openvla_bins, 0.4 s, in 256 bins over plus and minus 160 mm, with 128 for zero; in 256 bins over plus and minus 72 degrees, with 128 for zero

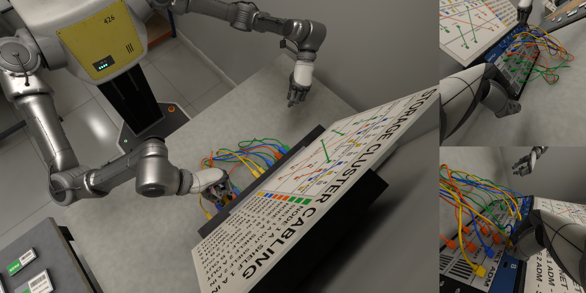R 16 151 665, 46 74 50, 75 -62 22, 3, tips 16 37 135, 17 63 137, 7 49 67, -11 47 60. L 269 -177 879, -7 59 81, 11 -80 59, 14, tips 15 -29 134, 17 -71 136, 7 -47 80, -11 -43 71. Base. Camera 941, -1 -38 -93

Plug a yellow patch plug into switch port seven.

128 128 128 128 128 128 17 127 125 128 127 131 128 128 128 128 128 128 128 128 128 128 128 128 128 33 128 128 128 128 128 128 128 128 128 128 128 128 128 128 128
